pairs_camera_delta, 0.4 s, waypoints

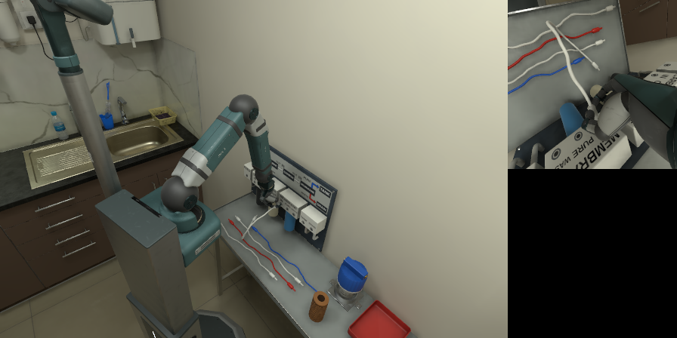R 111 186 1366, 67 67 33, -54 13 83, 3, tips 18 34 106, 18 58 108, 6 45 63. Base. Camera 1933, 3 -81 -59

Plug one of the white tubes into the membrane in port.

position x=+5 y=-1 z=+3 rotation rx=+0.0 ry=+0.1 rz=-0.1 grip=-3 thumb thumb_x=-1 thumb_y=+9 thumb_z=-5 index index_x=+1 index_y=-8 index_z=-4 middle middle_x=+0 middle_y=-1 middle_z=+1 | base forward=+0 left=+0 turn_left=+0.0
